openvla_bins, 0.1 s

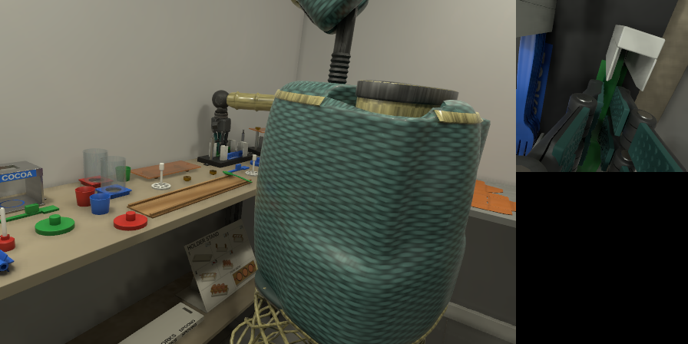R -180 -116 1661, -5 94 34, -83 -23 51, 10. Base. Camera 404, 10 -96 -26

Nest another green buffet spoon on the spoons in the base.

128 128 128 128 128 128 105 128 128 128
